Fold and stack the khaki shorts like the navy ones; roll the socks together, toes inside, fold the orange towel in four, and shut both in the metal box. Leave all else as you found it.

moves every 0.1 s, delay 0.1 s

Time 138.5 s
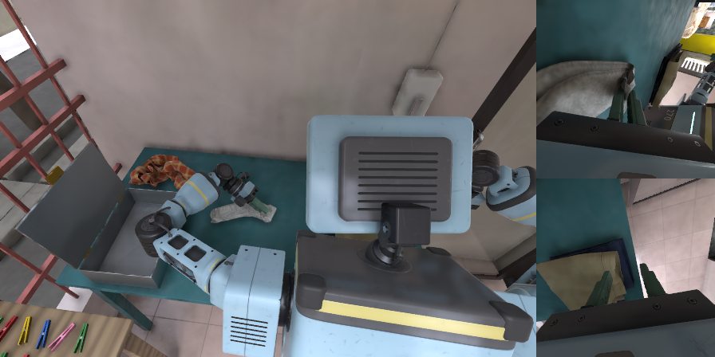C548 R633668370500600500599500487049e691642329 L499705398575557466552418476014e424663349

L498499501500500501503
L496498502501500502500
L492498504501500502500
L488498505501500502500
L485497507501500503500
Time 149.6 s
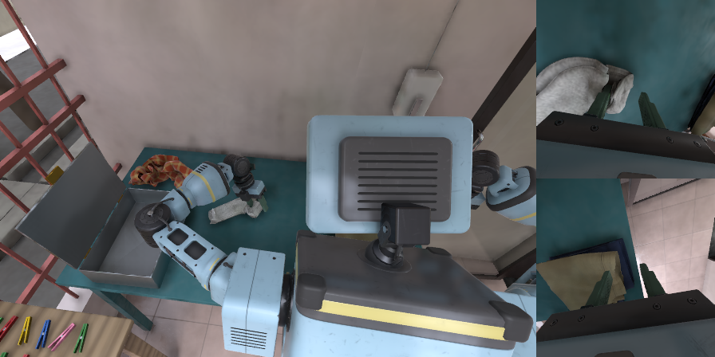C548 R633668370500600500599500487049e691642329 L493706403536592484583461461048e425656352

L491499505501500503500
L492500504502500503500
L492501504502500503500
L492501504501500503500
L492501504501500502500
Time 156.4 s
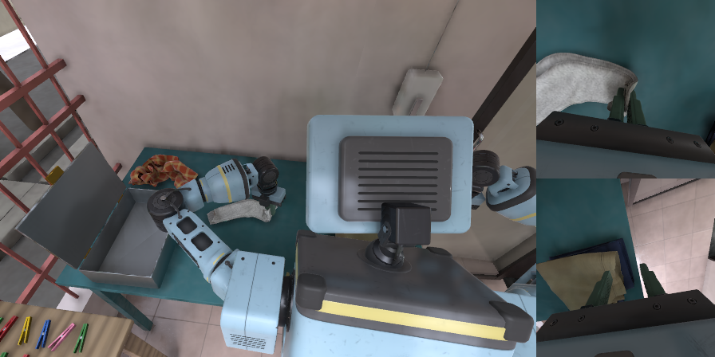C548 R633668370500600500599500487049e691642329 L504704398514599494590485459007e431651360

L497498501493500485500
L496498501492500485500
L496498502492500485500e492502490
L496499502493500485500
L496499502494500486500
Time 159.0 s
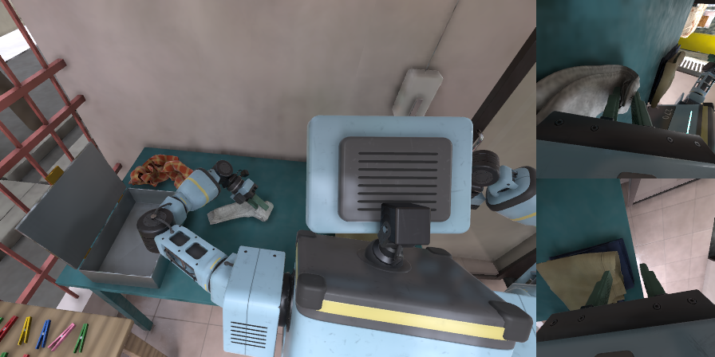C548 R633668370500600500599500487049e691642329 L498704400575556465551417477020e425660351

L491494505
L489493506500500501503
L487492506e499494499
L487491506501500501504e499493500
L490492505501500502500
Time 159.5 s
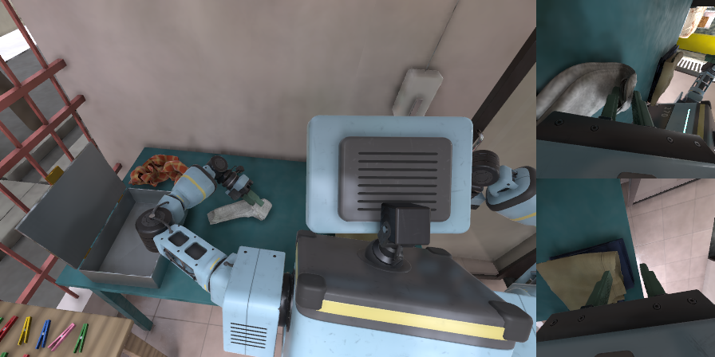C548 R633668370500600500599500487049e691642329 L493700403575557466552418476023e425659351

L493492503501500502503
L496492502502500503500
L499493501502500505503
L501493500503500507500
L501493500504500509505
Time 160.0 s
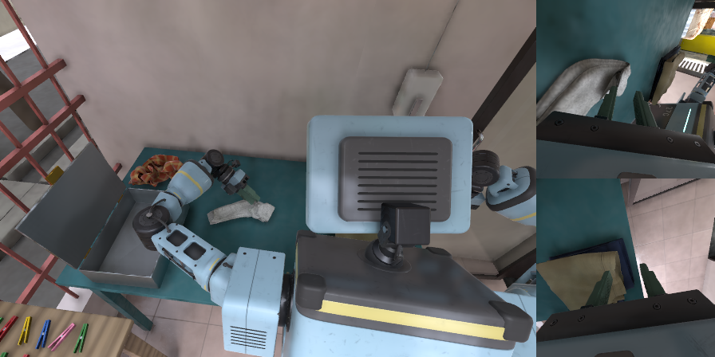C548 R633668370500600500599500487049e691642329 L490696404572562467556421474030e424656350

L501493499505500511500
L501493499506500512505
L502493499507500514500
L503493499507500514500
L502495499505500509500
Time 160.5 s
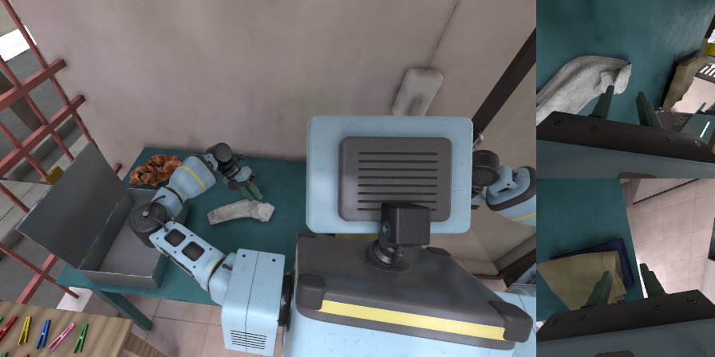C548 R633668370500600500599500487049e691642329 L490692404556579474571438467040e424652350

hold
hold
hold
L505502499503500507503
L510504498506500514504
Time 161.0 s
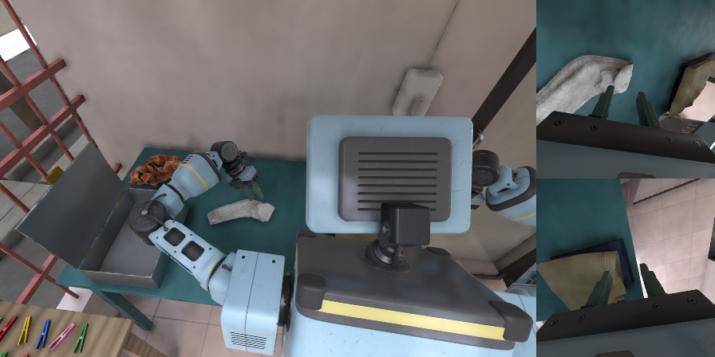C548 R633668370500600500599500487049e691642329 L491691404550584478576446465040e424651351

L511504498508500516500
L509504497508500515500e507492509
L507505496507500514500e507492509
L507505497506500513503
L507506497506500512500
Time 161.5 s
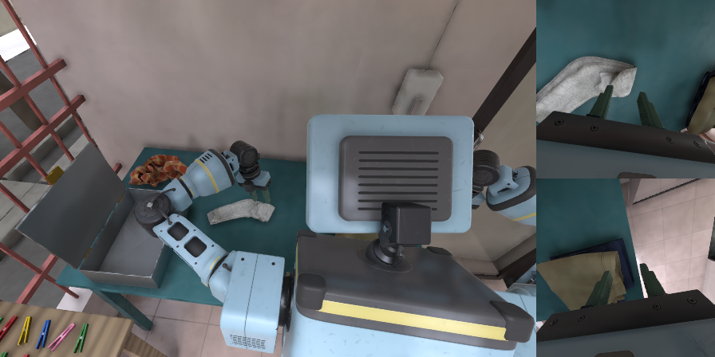C548 R633668370500600500599500487049e691642329 L496693402525596489587473460044e427648355

L507506497506500511500
L506506497505500511500
L505507498504500510500
L504507498503500508500
L503507498503500506503
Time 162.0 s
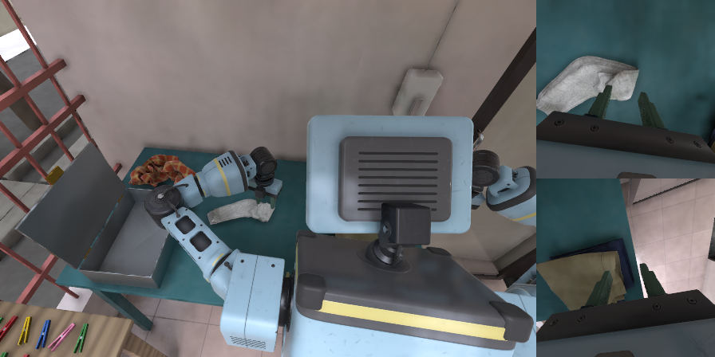C548 R633668370500600500599500487049e691642329 L499696401503600499591497458047e432647361

L502508499503500505500
L501509499502500504500
L501509499501500503500
L501509499501500503500
L501510500501500503500
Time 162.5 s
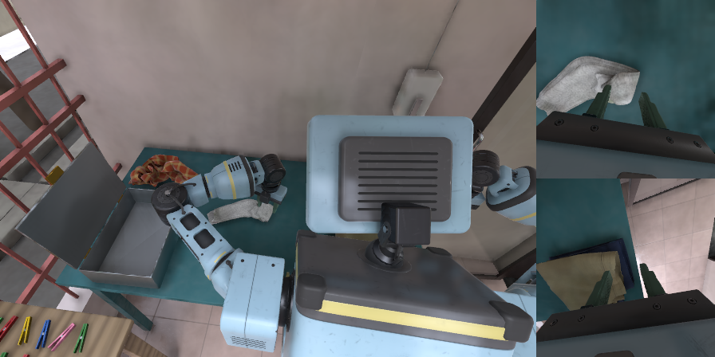C548 R633668370500600500599500487049e691642329 L500701400494600503591507458050e435648364

L501510500501500502500
L500511500501500502500
L500512500
L501512500501500501500
L501511500e501501501
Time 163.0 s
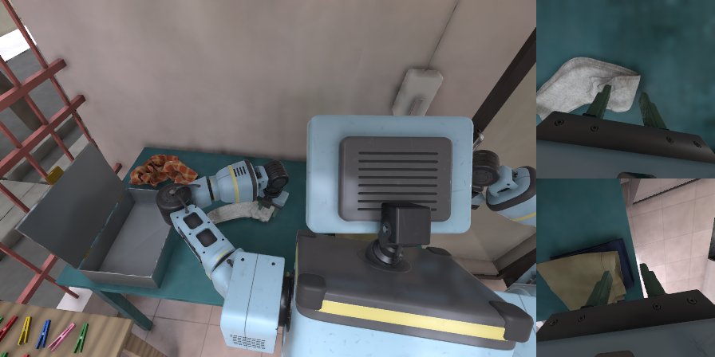C548 R633668370500600500599500487049e691642329 L501707400490599505590511458050e437650366

L500508499
hold
hold
L500502500
L500502500499500500492
L499502500500500501500
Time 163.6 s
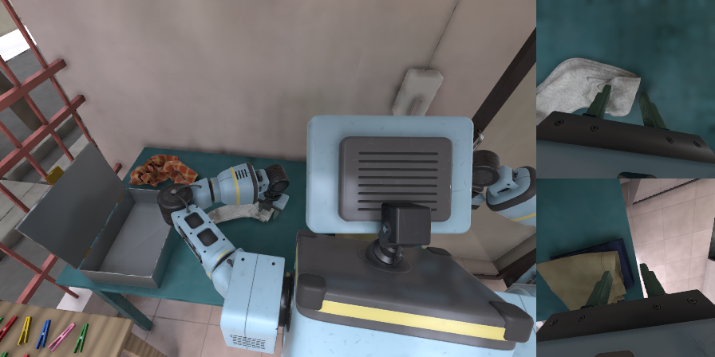C548 R633668370500600500599500487049e691642329 L501710400489599506590513459050e437651366

L497502501500500501490
L496502501500500502500
L496502501501500502490
L496502502501500503490
L496502502501500503492
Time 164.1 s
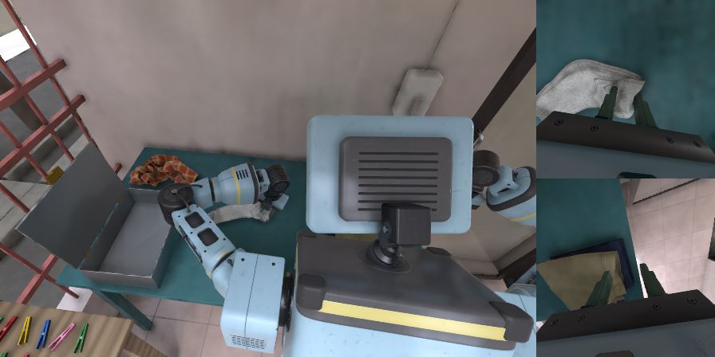C548 R633668370500600500599500487049e691642329 L499709401485599507590516459026e437650366

L496502502501500504500
L496502501502500504493
L496502502502500503500
L496502502500500502500
hold
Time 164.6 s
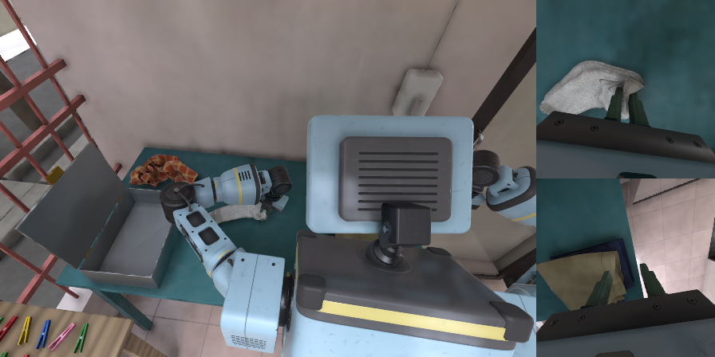C548 R633668370500600500599500487049e691642329 L498709402479597511588524460013e438650367

hold
L498502500500500500495
hold
hold
hold
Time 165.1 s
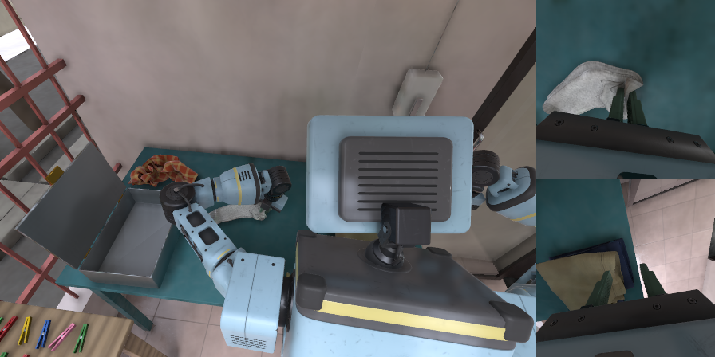C548 R633668370500600500599500487049e691642329 L497709402478597511588524459008e438650367

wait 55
L511502498
L522502496
L526501496499500499500
L526500496e517499513
L523500496499500498500e516498511
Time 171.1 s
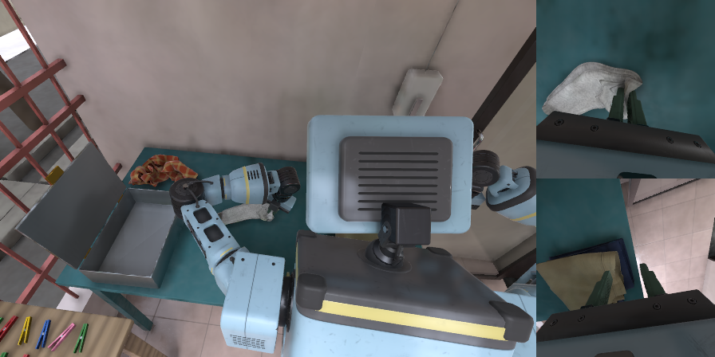C548 R633668370500600500599500487049e691642329 L506709401478597510588524459008e443651371

L521499496499500498500
L519498497498500497500
L516498498498500497500
L513497498499500497500
L511497498499500497500
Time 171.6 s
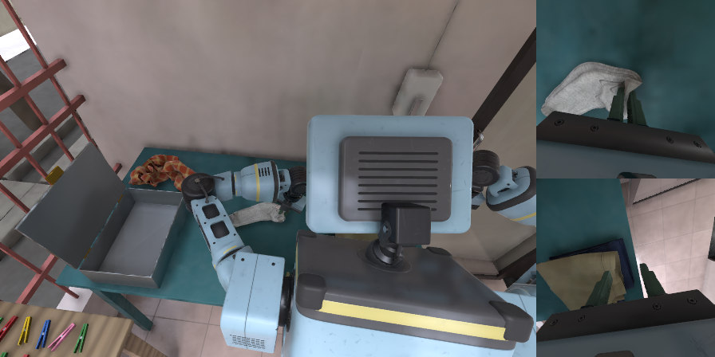C548 R633668370500600500599500487049e691642329 L516708399482598508589520459008e451651376

L508497499498500496500
L504497500498500496500
L501496500498500495500
L499495500497500493500
L498494501496499491500
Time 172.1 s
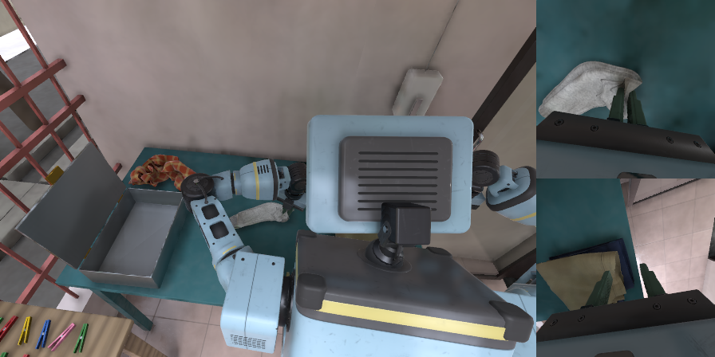C548 R633668370500600500599500487049e691642329 L519706399491599505590511458008e450651376

L497493501495499490500
L497493501494499488500
L497493502494499486500
L496493502494498486500
L495493502493498486500
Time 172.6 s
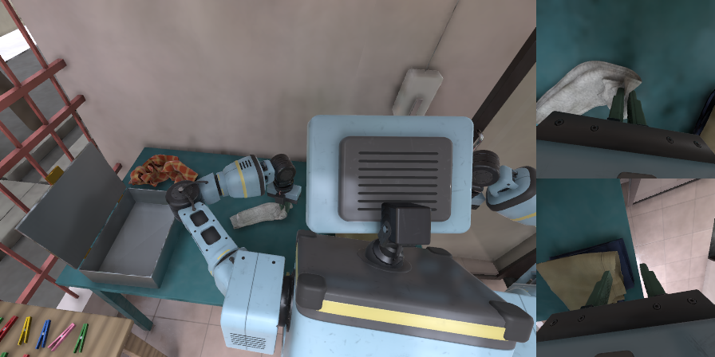C548 R633668370500600500599500487049e691642329 L517702400513599495591486461008e442652370

L495493502494498487500e484501486
L495494502494498487500e486501487
L494494502494498486500e486503486
L492495503494497486500
L491495503495496486500
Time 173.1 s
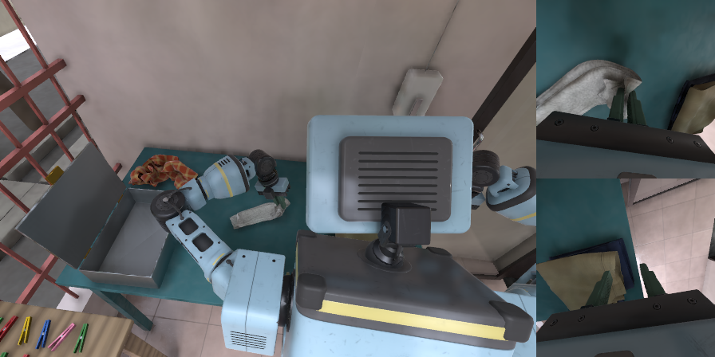C548 R633668370500600500599500487049e691642329 L514699401539591486585459467008e433654362

L491495503495496486500
L492496503495496486500
L492498502495496486500
L491500502495496485500
L491501502495495485500
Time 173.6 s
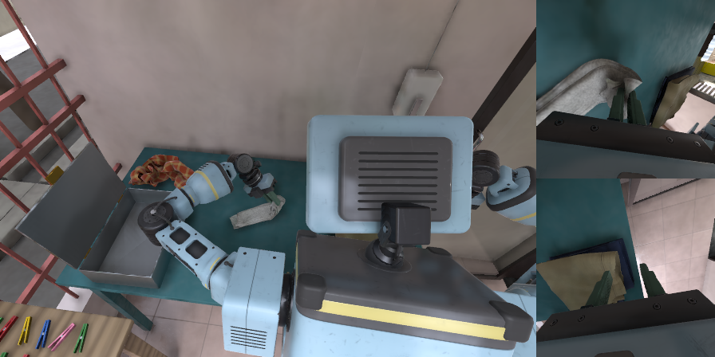C548 R633668370500600500599500487049e691642329 L509697402562576482573435478008e427657354

L491501502495495485500
L490501502496495485500
L492502501497495488500
L495503501498497492500
L498503501
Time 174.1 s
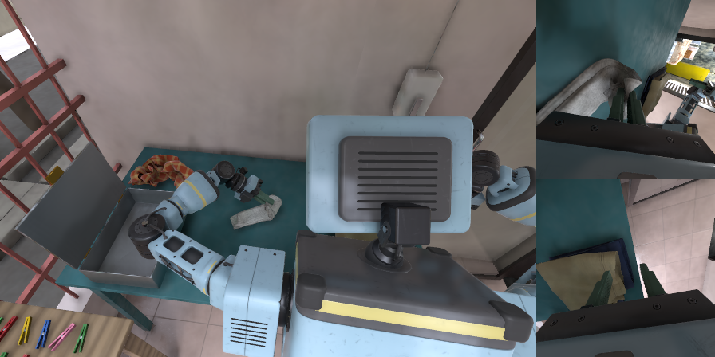C548 R633668370500600500599500487049e691642329 L504697403581556484555417489008e422660346

L499504500500499499500
L500506499
L500508500
L501509500
L501508500
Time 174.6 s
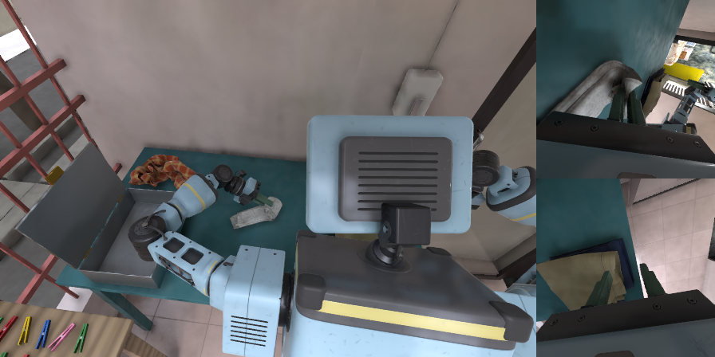C548 R633668370500600500599500487049e691642329 L504701403582555485554416490008e422661345

L501505500
hold
hold
hold
L498500500500499500500
L496501500500497500500
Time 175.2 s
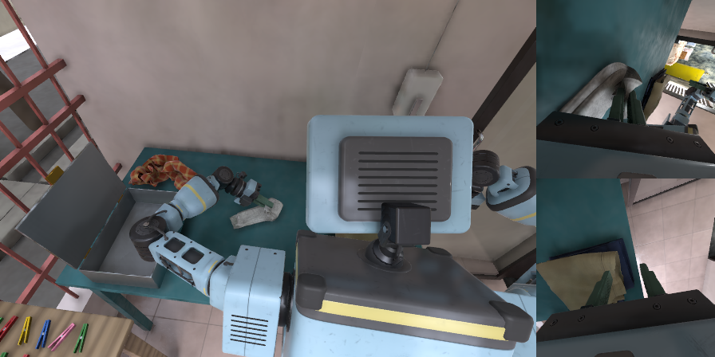C548 R633668370500600500599500487049e691642329 L504702403582555485554416490008e422662345

L496501500500497500500
L497501500500497500500
L498500500
hold
L500500500
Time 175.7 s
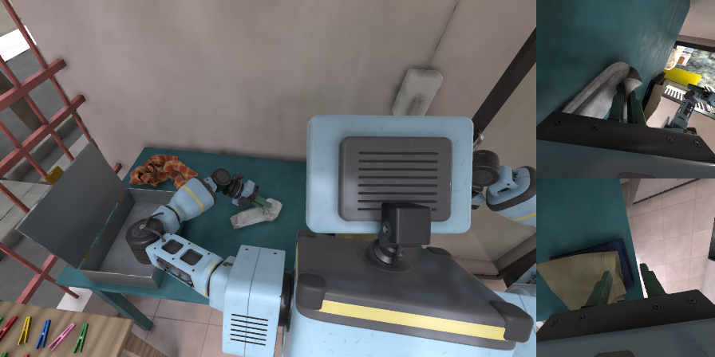C548 R633668370500600500599500487049e691642329 L502703403583555489554416492008e421661343

hold
L500500500500500500505
hold
L500499500500500500507
L500498500
L499498500
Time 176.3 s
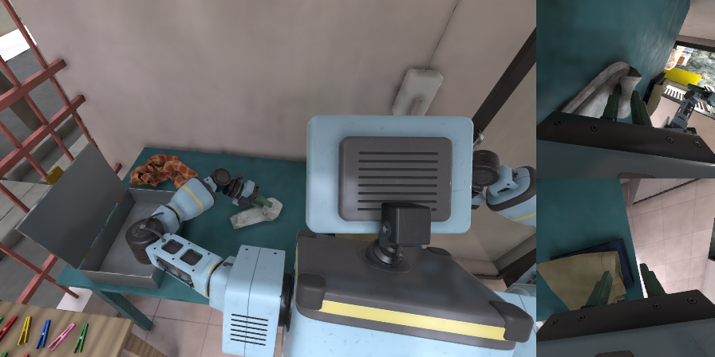C548 R633668370500600500599500487049e691642329 L502703403583555489554416492020e420661343

L497498500
L494497501500499500500
L490497502500499501500
L485498502500499502503
L483497502501499502500
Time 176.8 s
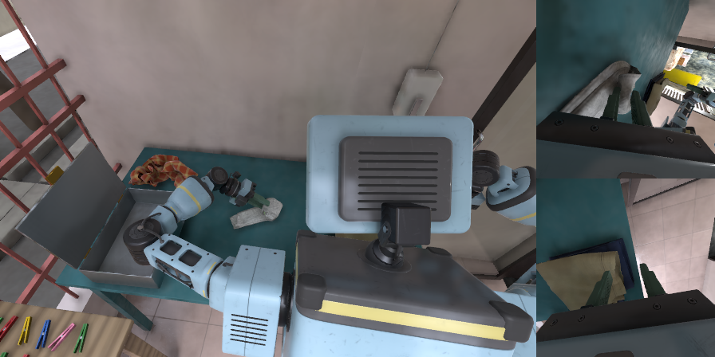C548 R633668370500600500599500487049e691642329 L499701404582556489555417493021e420660342

L484496501501499503500
L488496501500498503500
L491496501500498503504
L495495500501499505500
L499494499501499506503
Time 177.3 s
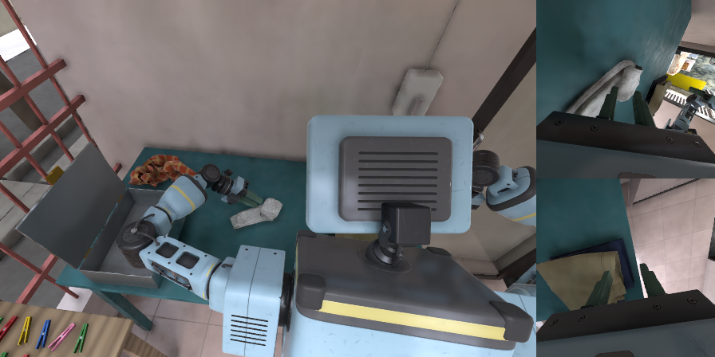C548 R633668370500600500599500487049e691642329 L492699404579560492560420494027e418658338

L500493499501498508500
L500491499501498510505
L500490499501498512500e500491502
L501490499501497514505
L502488498501497515500
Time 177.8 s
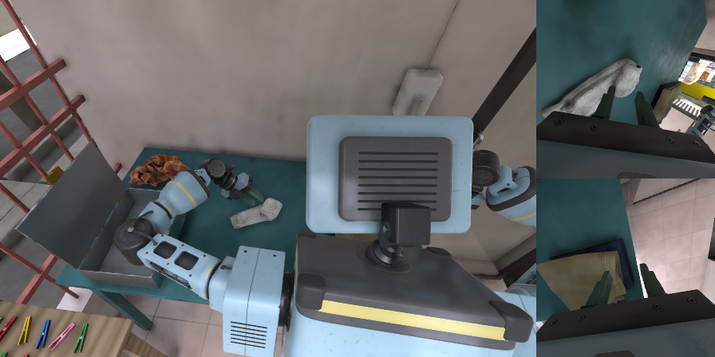C548 R633668370500600500599500487049e691642329 L492694404567574496574433495040e418654338

L502489498501498515500
L501493499500498510500
hold
L500499500500500500500
hold
